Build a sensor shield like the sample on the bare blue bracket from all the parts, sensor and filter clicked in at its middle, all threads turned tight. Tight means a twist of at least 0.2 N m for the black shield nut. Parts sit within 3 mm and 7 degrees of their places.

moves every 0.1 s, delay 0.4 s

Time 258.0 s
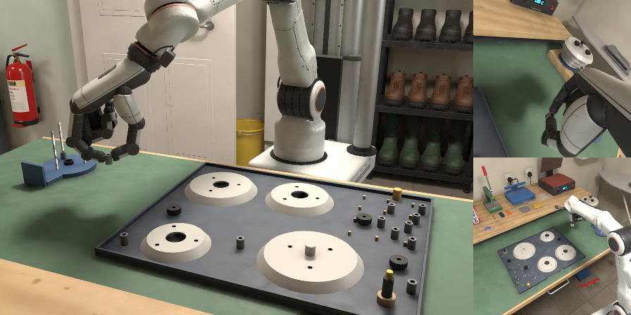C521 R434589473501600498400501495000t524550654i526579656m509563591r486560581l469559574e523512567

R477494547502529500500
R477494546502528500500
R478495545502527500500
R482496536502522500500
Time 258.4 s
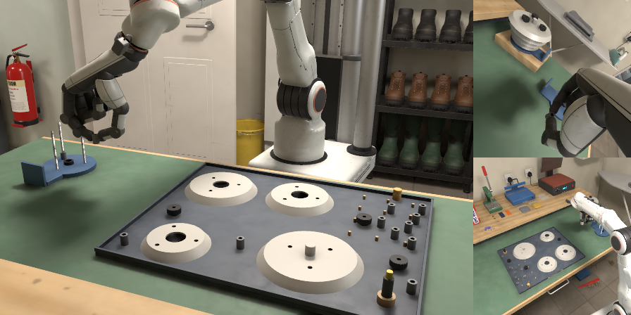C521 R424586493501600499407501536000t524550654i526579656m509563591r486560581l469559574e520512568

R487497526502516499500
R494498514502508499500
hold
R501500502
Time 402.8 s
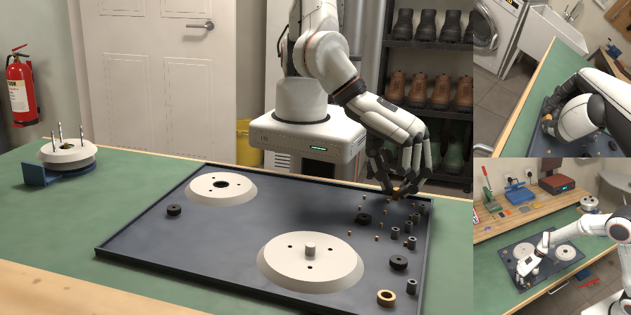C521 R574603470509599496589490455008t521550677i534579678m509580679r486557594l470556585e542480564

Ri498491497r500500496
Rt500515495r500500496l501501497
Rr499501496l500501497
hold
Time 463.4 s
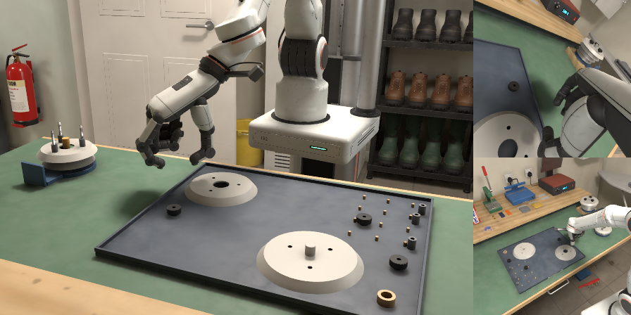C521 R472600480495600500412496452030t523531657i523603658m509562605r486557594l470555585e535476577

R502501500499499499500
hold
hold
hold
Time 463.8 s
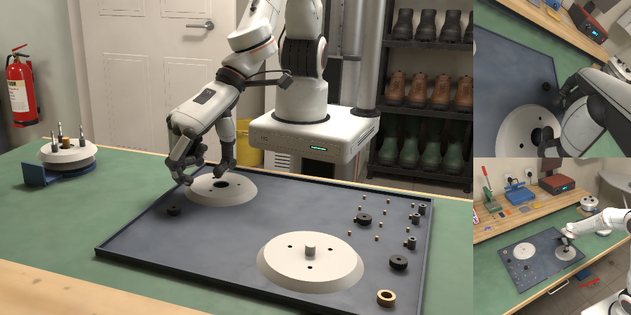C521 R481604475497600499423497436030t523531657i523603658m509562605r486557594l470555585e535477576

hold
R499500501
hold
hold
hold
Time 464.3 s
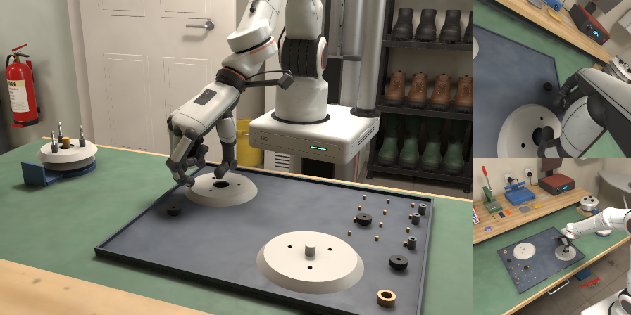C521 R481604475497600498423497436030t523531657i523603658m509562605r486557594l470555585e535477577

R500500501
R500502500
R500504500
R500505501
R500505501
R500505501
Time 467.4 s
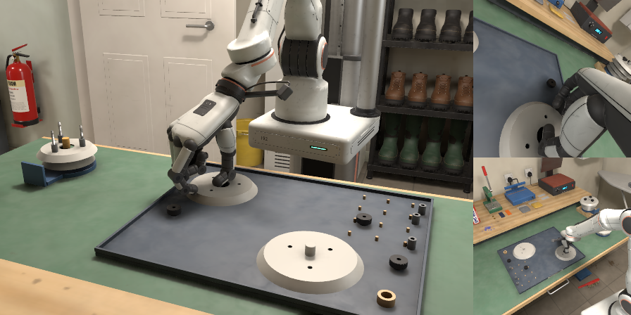C521 R481609475497600498423496436023t524535655i524595656m509562598r486557587l470557579e534478573

R500499501500500500500r499502498
R500498501
R500497501499500501500
hold
R501498501t500504499i500497500m500501499
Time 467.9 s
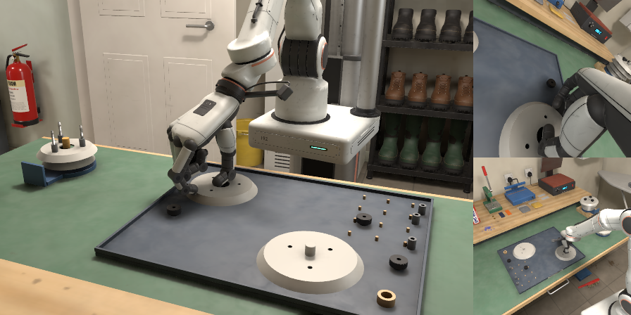C521 R481609475497600498423496436023t524534655i524595656m509562594r486558584l470558576e534478573

hold
R500497501499500501500i500498500
Rt500503499i500498500
R500498501499500501500t500503499i500498500
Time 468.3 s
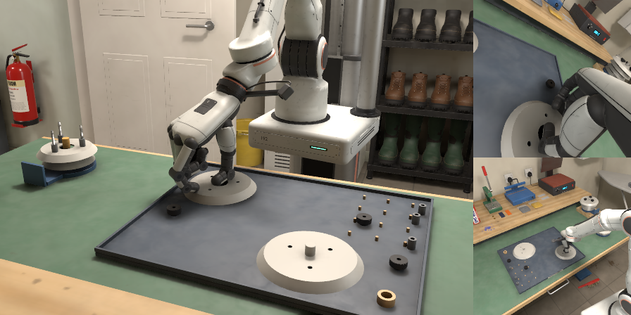C521 R481608475496600497423495436018t524538654i525591655m509562594r486559583l469558576e534477574

R501498501499500502500t500504499i500498500
R500494501498500502500i500498500
R497483502498499502500t500504499i500498500
R491473503i500498500
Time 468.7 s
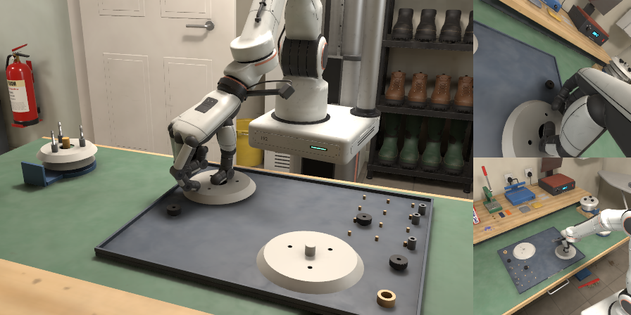C521 R481608475495600496423493436014t524540654i525588655m509563593r486559583l469558576e535477575

R475473505499499501500t501504499i500498500
R458481507499498500500i500498500
R450486508500497500500t501504499
R452486507500497500500i500498501l500500499
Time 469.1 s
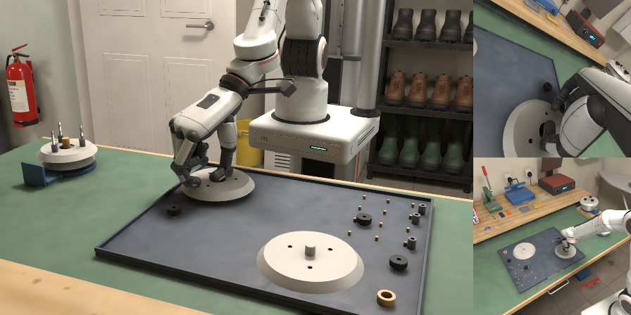C521 R480603475492599494424490436011t524542654i525586655m509563593r486559583l469558576e536476579

R458486507500498501500t500502499i500499501
R461487507499498501500m500499501r500500501l501500501
R464489506499498501500m500499503r500499503l501499502
R464488506500498501500t500502500i500500501m500499505r500499504l501499503
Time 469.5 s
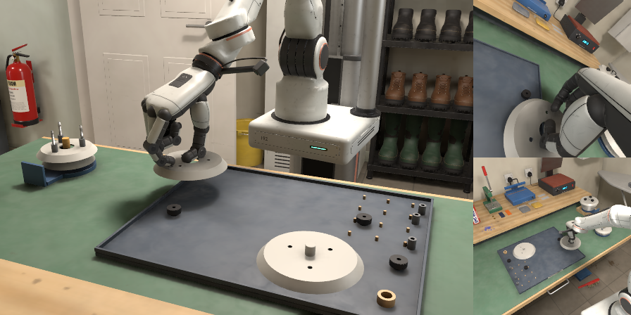C521 R462595477492599493426489433008t525544654i526584655m509563593r486559583l469558576e532476580

R465488507500498501500m500500505r500499504l501499503
R465489507500498501500m500500504r500499504l501499503
R459488507500498501500m500500504l501499503
R454487508499497501500r500499503l500500503
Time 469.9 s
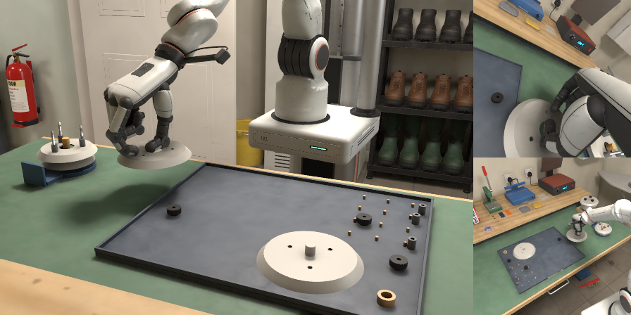C521 R446590479492599492429489431007t525544655i526583655m509562595r486559585l470557577e527477579

R458487508m500500503l500500502
R468490506499498501500r500500502
R483494503l501500501
R493497502m500500501
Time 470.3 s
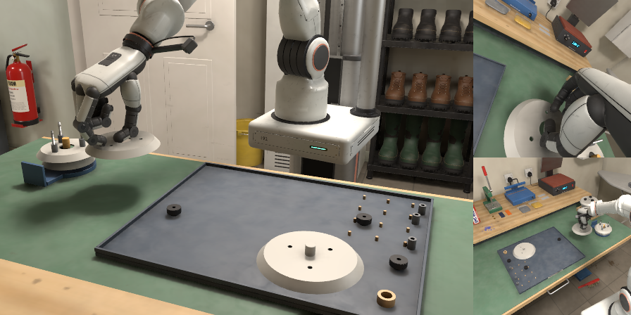C521 R429586482492599492431489428006t525545655i526583656m509562600r486558589l470556581e520480577

Rr500500501
hold
Rm500500501
hold
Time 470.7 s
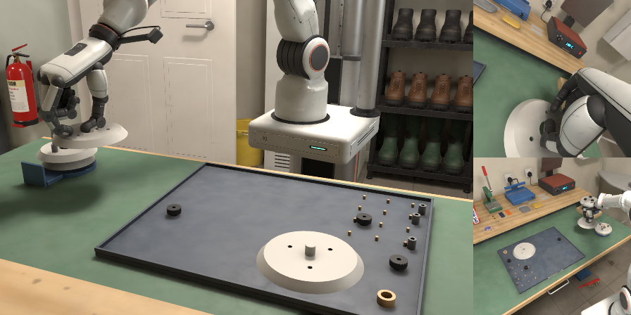C521 R417582483492599491433488427006t525545655i526583656m509562602r486558591l470556582e515481576

Rl500500501
R502499501
hold
R502498501
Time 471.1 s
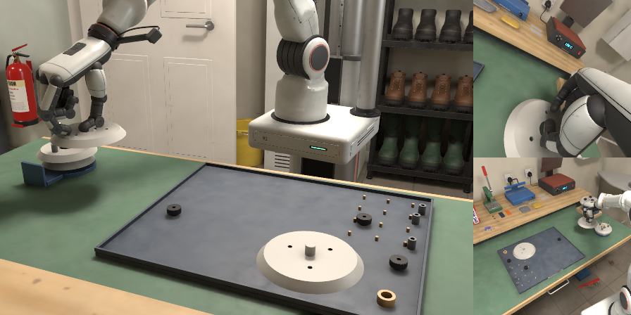C521 R417582483492599491433487427006t525545655i526583656m509561603r486557592l470556583e515481576

hold
hold
R492500511
R483500521501501500500
R474501532500502500500
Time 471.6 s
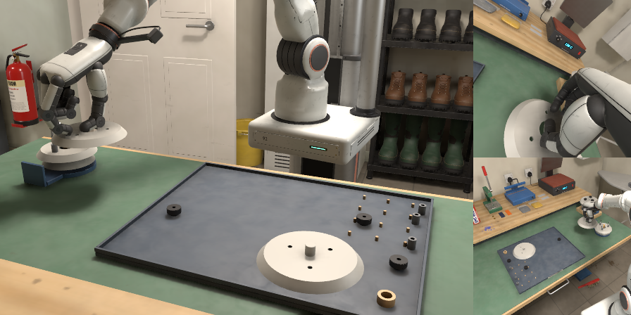C521 R417582483492599491433487427006t525545655i526583656m509561603r486558592l470556584e516481576

R469501538500502500500
R467501541500502500500
R469502538
R477506530500501500500
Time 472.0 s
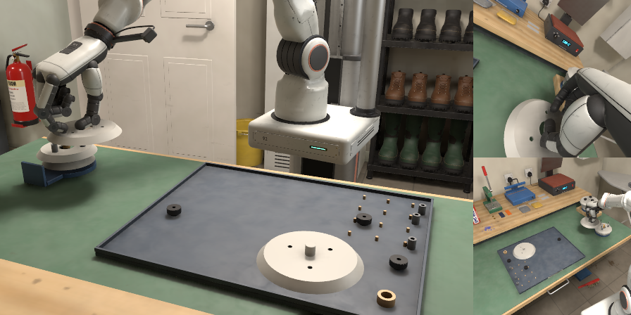C521 R411583491491599491432488428006t525545655i526583656m509561603r486558592l470556584e513481578

R485509520
R494506509
R499502503501501501500
hold
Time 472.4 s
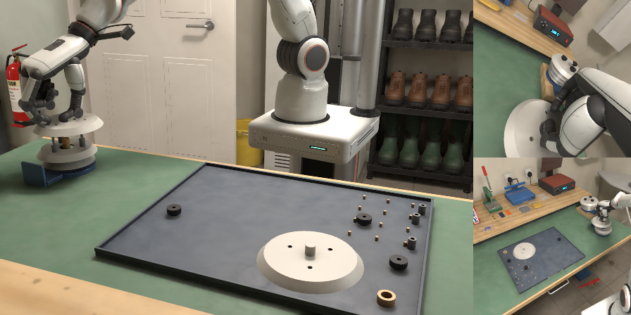C521 R398585507492599491431488429006t525545655i526583656m509561603r486558592l470556584e508483581

hold
hold
hold
R501499500
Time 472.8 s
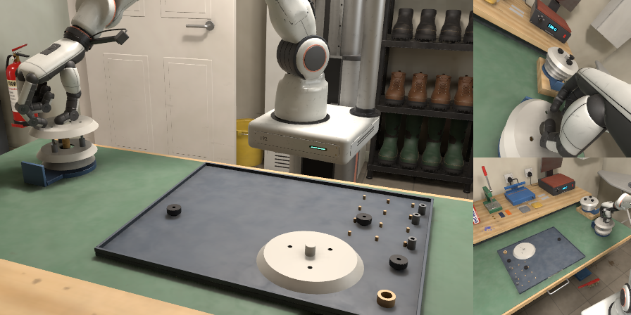C521 R396587509491599491430488430006t525545655i526583656m509561603r486558592l470556584e506484581

R501501500
R501502500
R501503501
R501503501
R501503501
R501502500
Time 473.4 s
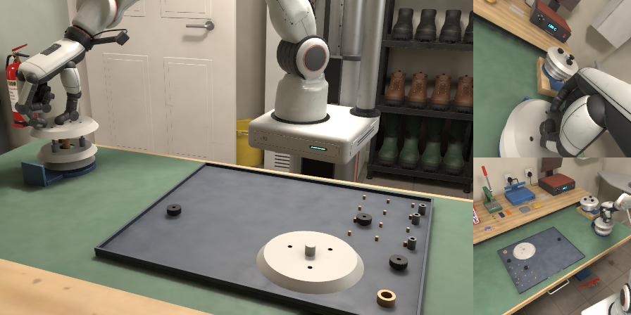C521 R396587509491599492430488430006t525545655i526583656m509561603r486558592l470556584e506484581

R501501500
hold
hold
R501508501
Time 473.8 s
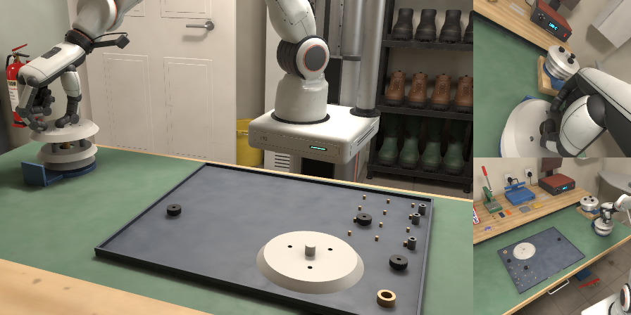C521 R396589509491599492430488430006t525545655i526583656m509561603r486558592l470556584e506484581

R501516501
R501513501
R501503501
hold
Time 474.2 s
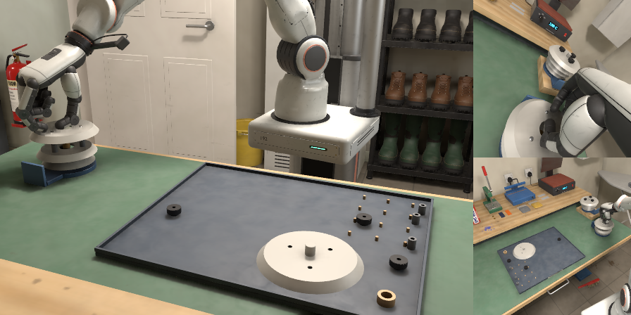C521 R396589509491599492430488430006t525545655i526583656m509561603r486558592l470556584e505484580

hold
hold
hold
R501498500
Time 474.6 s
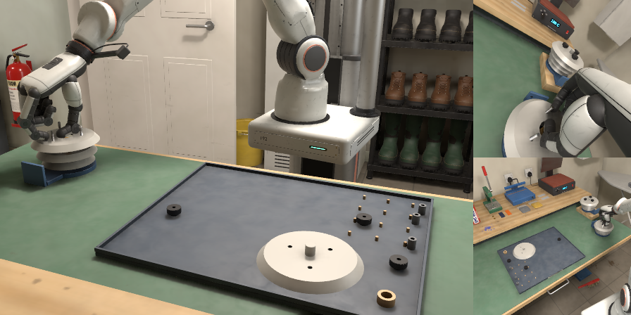C521 R396594509491599492430488430006t525545655i526583656m509561603r486558592l470556584e504485580

hold
R501498500
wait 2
Rt500501499
Rt500499499i499504500m499500501r500500501
R501498501t500496500i499508501m499500502l500500501
Ri499509500r500500501
Rt500496500i499507500
Ri499503500
Rt500499499
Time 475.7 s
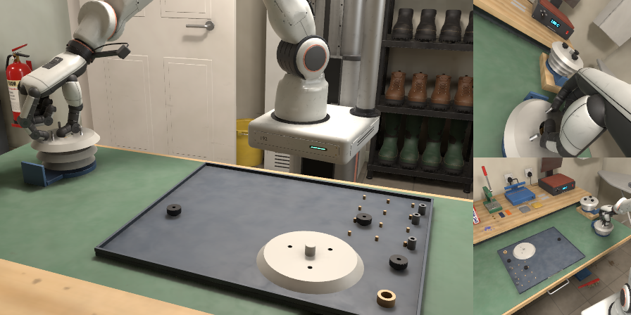C521 R396594509491599492430488430009t525544655i525587656m509561604r486557593l470556584e504485580

Ri500499500
Rt500501500i500499500
hold
R501492500
R501479500
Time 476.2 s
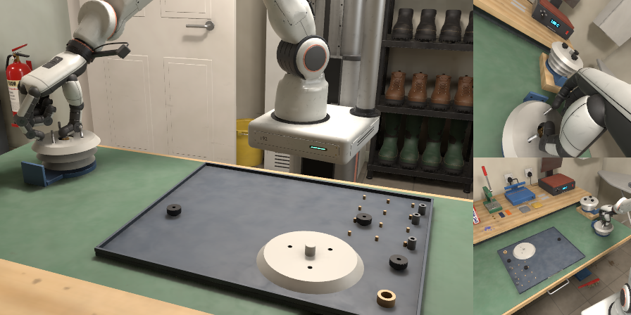C521 R396594509491599492430488430015t524540654i524593656m508561605r486557593l469556585e504485580

R503465499
R508455498500499500500
R520461492500498500500
R536479483501497499500
R548497476501496499500
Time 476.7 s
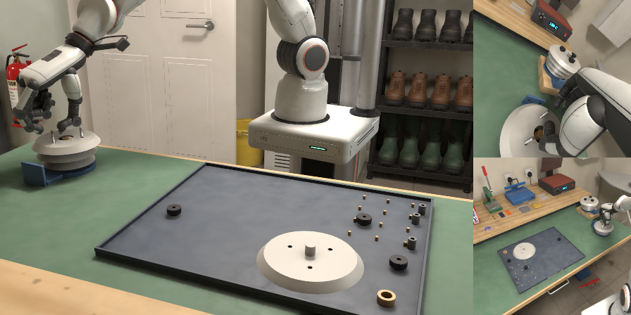C521 R396586508491599491430488430015t525541655i524593657m508561605r486558593l469556585e507483581

R551505475501496499500
R552508475501496499500
R550508476501496499500
R549508477501495498500
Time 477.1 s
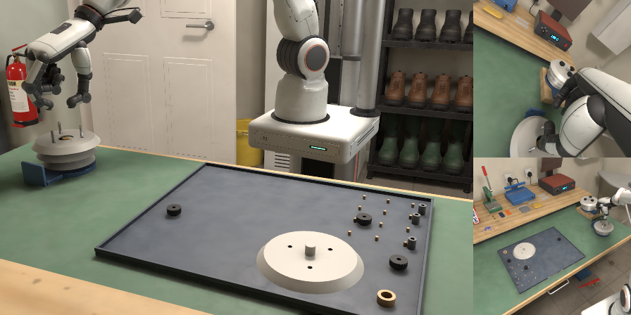C521 R409576502491599492433488427015t524541655i524593657m508561605r486558593l469556585e517479583

R550508476501495498500
R549508476501496499500
R550508476501496499500
R551508475501495498500
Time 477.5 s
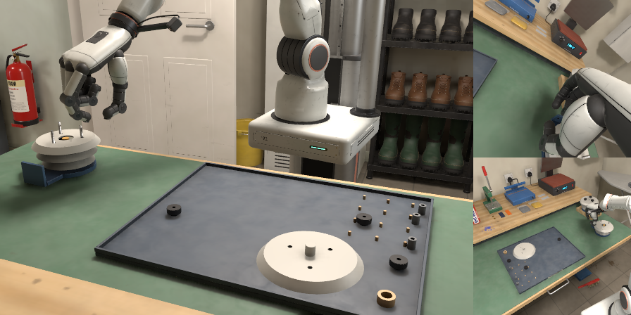C521 R431579491492599493437490423015t524541655i524593657m508561605r486558593l469556585e526476584

R550508476500496498500
R549508476500496498500
R550507476501496498500
R550508476501496499500
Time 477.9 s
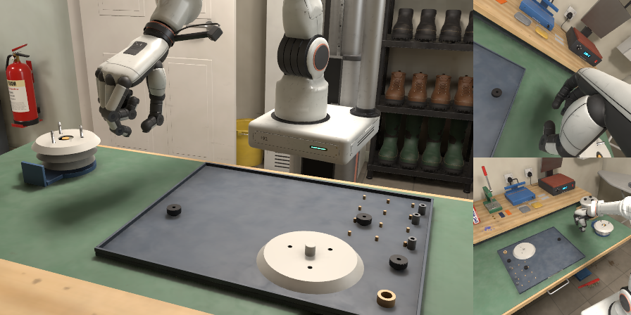C521 R453583480494600494442492419015t524541655i524593657m508561605r486558593l469556585e532475584

R549508476500496499500
R550508476500495498500
R550508476500495498500
R550508476500496498500
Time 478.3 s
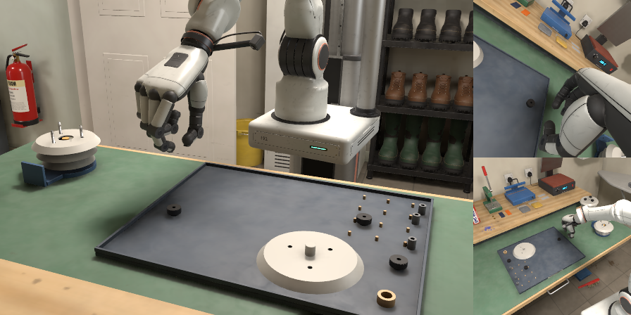C521 R474587470495600496447494416015t524541655i524593657m508561605r486558593l469556585e535475583

R550508476501496498500
R550508475501496498500
R549509476500496499500
R550508477500496499500
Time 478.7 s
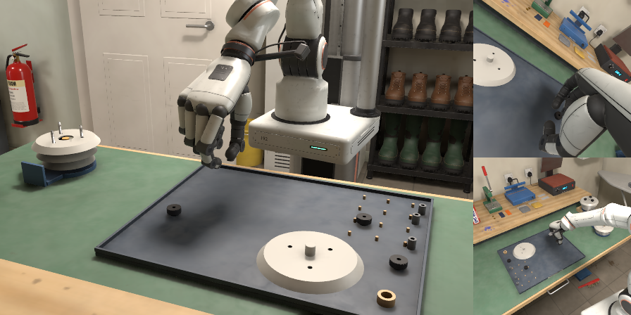C521 R496591459496600496452495412015t524541655i524593657m508561605r486558593l469556585e537476578

R550508477500496498500
R548508477500495498500
R549508476500495499500
R549507477500496499500
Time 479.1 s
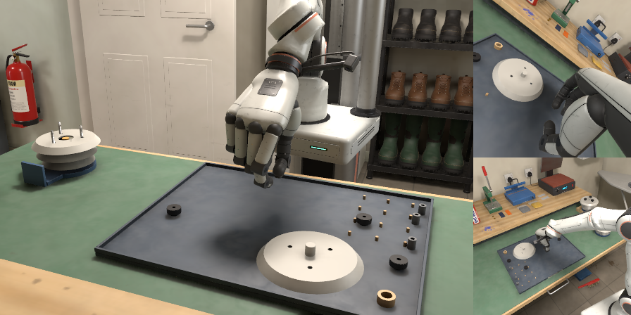C521 R518594448497600498457497410015t524541655i524593657m508561605r486558593l469556585e540478570

R550507476500496498500
R547507477500496498500
R546507477500496499500
R541506480500496499500
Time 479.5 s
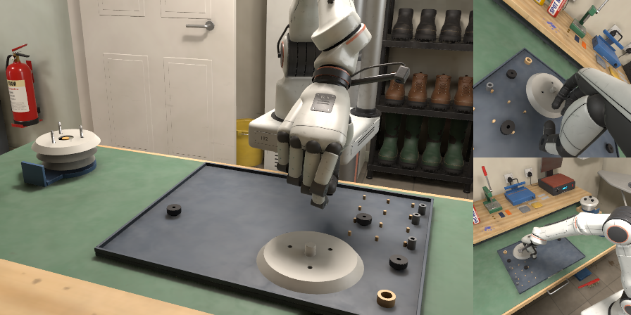C521 R539598438498600499463499407015t524541655i524593657m508561605r486558593l469556585e545482560

R532504485500497499500
R520502492
R508500497499499499500
hold
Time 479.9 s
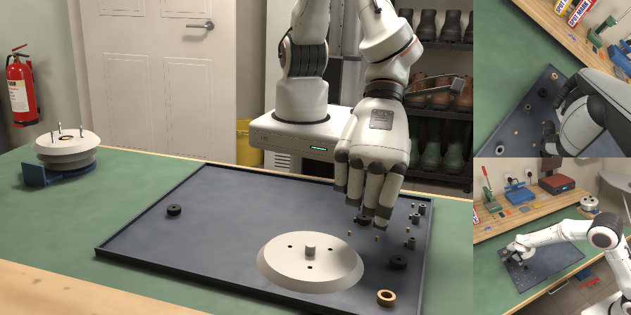C521 R560602427499600501468500405015t524541655i524593657m508561605r486558593l469556585e552488550

hold
hold
hold
hold
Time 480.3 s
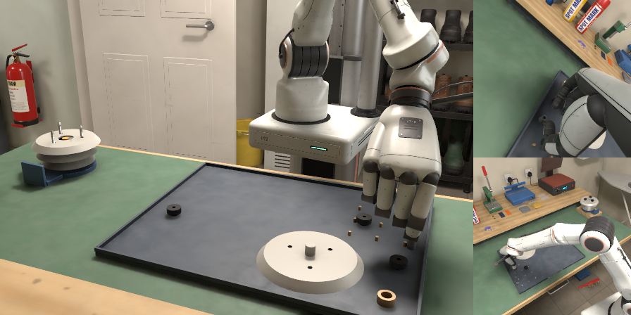C521 R565603425499600501470501405015t524541655i524593657m508561605r486558593l470556585e553490548

R498498502
hold
hold
hold
R502507501t500504500i501495500
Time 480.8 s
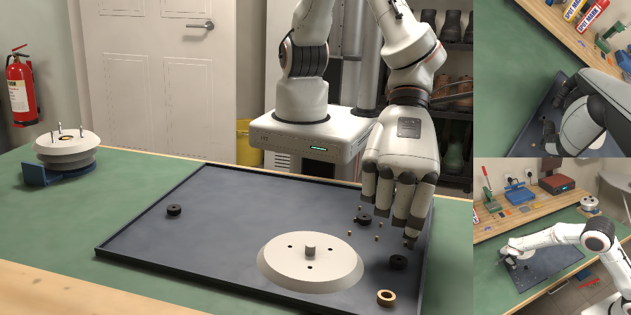C521 R565603425500600501470500405015t524541655i524593657m508561605r486558593l470556585e553490548

R504514500
R503517500i501495500
R501514500t500502500i500495500
R500508501t500502500i500495500
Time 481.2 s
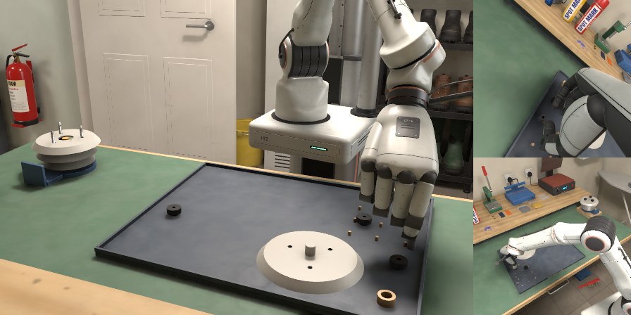C521 R565604425500600500470500405014t524542655i525592657m508561605r486558593l470556585e553490548

Rt500503500i500495500
R500499502t500503500i501495500
Rt500504500i501494500
Rt500504500i501494500
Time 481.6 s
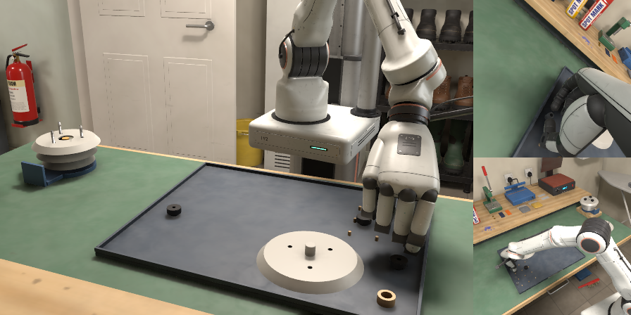C521 R566610425500600501470501405006t525546655i525586657m508561605r486558593l470556585e554492545

Rt500504500i500494500
Rt500500499i500498499
Rt500502498i500497497m500501497r500500497l501500497
R499497501m501500495r500500496
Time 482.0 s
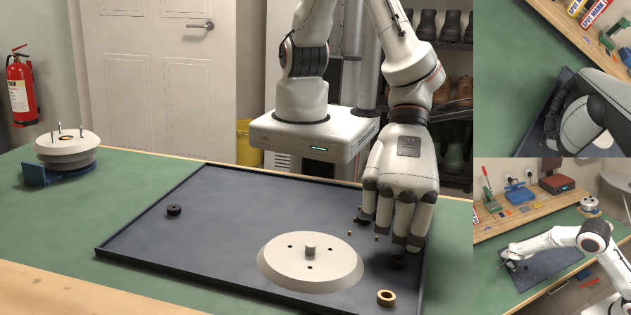C521 R566610425500600501470500405000t524549655i526580658m508561605r486558593l470556585e554492545

R498486502t501505498i501495498r500500496l501501496
R494475504500502500500m500500495r500500496l501501496
R480474513500504500500m500500495r500500496
R465481522500506500500i500496498r500501496l500501497
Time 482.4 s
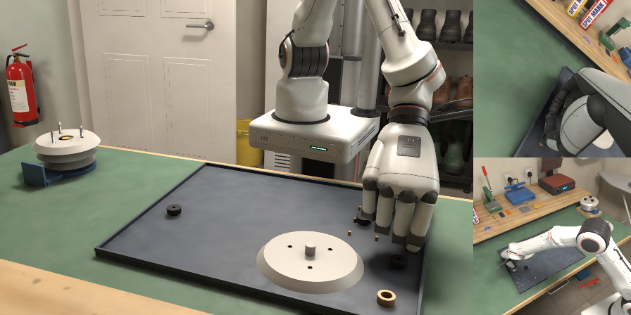C521 R566610425500600501470500405000t524549654i526579656m509562602r486557591l470556582e554492545

R455488527500508500500m500500496r500501496l500501497
R454492528500508500500
R453495529501508500500m500501497r499501497l500501497
R453494529501509500500
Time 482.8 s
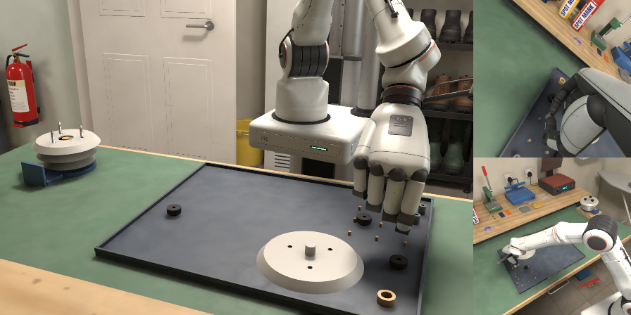C521 R557601430500600500465500406000t524549654i526578657m509562596r486558586l470557578e551487552

R453494528501509500500m500501498r499502498
R454494528501509501500
R453494529501509501500
R452494529501509501500
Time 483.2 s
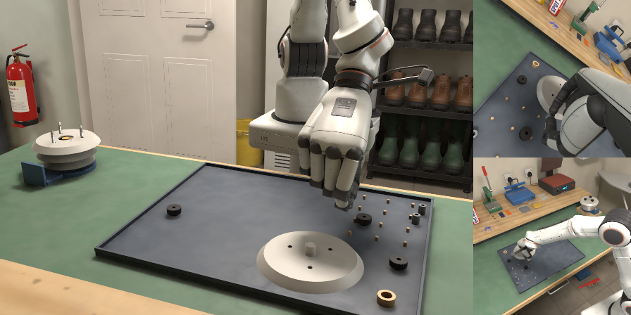C521 R537598441501600500453500412000t524549654i526578657m509562593r486559582l469559575e545481563

R453494528501509501500
R453494528501509501500
R453494528501509501500
R453494529501509501500
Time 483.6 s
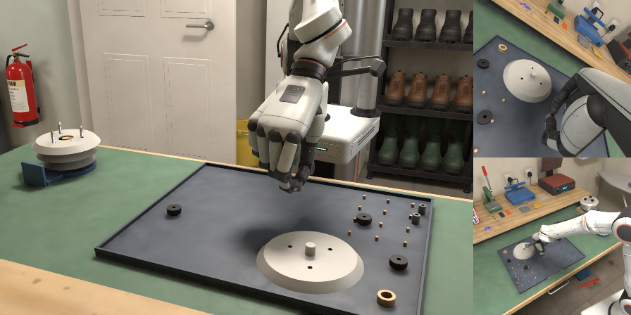C521 R517596453501600500442500419000t524549654i526578657m509563592r485560582l469559574e541478572

R454493528500508501500
R454493528500508501500
R452494528501509501500
R453494528501509501500
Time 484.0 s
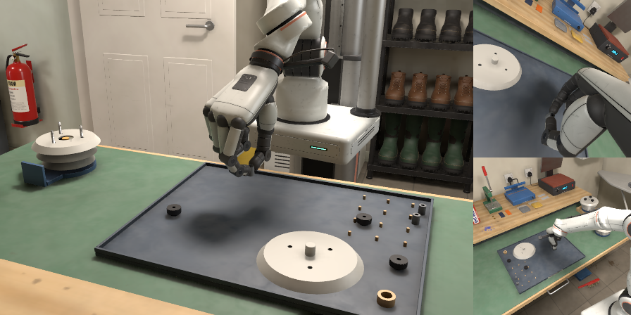C521 R497593465501600500431501427000t524549654i526578657m509563592r485560582l469559574e539476579

R454494528501509501500
R453494529501509501500
R453494528501509501500
R453493528500509501500
